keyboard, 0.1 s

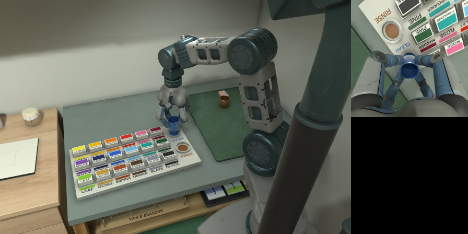R -7 694 866, 1 100 0, -60 0 80, 39, tips 0 -29 156, 28 0 158, 0 29 157, -29 0 158. Base. Camera 774, 0 62 79, 100 0 0

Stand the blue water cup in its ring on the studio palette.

> f3 x15
